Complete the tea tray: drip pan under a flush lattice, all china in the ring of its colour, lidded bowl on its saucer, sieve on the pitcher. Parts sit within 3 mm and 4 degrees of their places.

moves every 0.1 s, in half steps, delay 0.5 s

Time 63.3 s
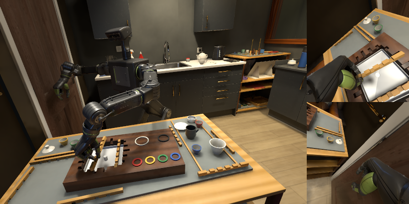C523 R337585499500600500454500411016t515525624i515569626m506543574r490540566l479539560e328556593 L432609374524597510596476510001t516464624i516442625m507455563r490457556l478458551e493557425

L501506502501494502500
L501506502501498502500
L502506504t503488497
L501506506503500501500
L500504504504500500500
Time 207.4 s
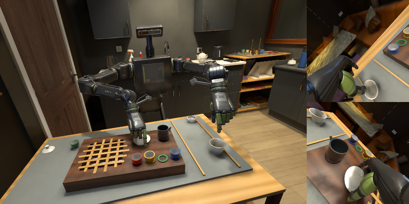C523 R479613404500600500539500408065t515492624i515600625m507545564r490542557l478541551e401555462 L561588388500600501508499600038t515490624i515417626m506457574r490460566l479461560e587551484

R399482517500490500500m500500501e432490561
R399486517500490500500l501500502e438496563
R400492519502490499500r500499501e445502564
R399494517500490500500e451502563
R401498516500490500500r500499501l500499501e458502559
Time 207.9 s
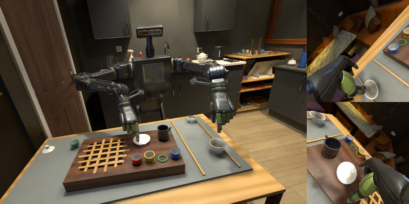C523 R468604406499600499542500409068t515490624i515603624m506544573r490542563l478540557e392552469 L561588388500600501508499600038t515490624i515417626m506457574r490460566l479461560e588551484

R401500516500490500500r500499501e465502556
R401502516500490500500e472502555
R399506517501490502500
R401510516501490502500
R401514516500488500500
